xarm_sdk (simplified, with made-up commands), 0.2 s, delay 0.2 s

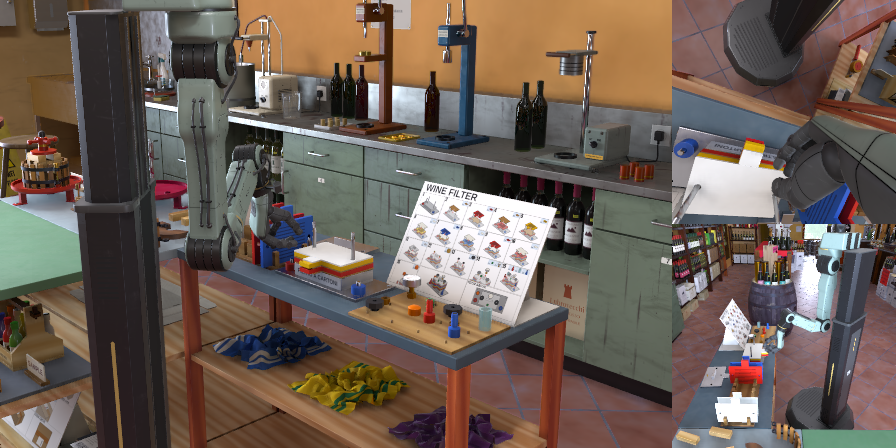R 242 381 133, 72 45 -53, -57 -5 -82, 11, tips 19 41 148, 31 71 150, 8 72 150, -13 48 79. Base. Camera 353 -1784 763, 0 96 -27, 100 0 -1
arm.set_servo_cartesian([241.5, 380.5, 132.9, -122.6, 12.7, -65.7])
arm.set_gripper_position(85)
arm.move_thumb(19.1, 41.1, 148.3)
arm.move_index(30.9, 71.5, 150.3)
arm.move_middle(8.1, 71.9, 149.8)
arm.move_ring(-13.3, 48.3, 78.8)
base.move(0.0, 0.0, 0.0)

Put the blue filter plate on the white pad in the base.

arm.set_servo_cartesian([233.5, 437.8, 155.1, -143.9, 18.5, -88.0])
arm.set_gripper_position(88)
arm.move_thumb(19.2, 41.6, 148.6)
arm.move_index(30.9, 70.7, 150.3)
arm.move_middle(8.1, 71.8, 149.8)
arm.move_ring(-13.2, 48.4, 79.9)
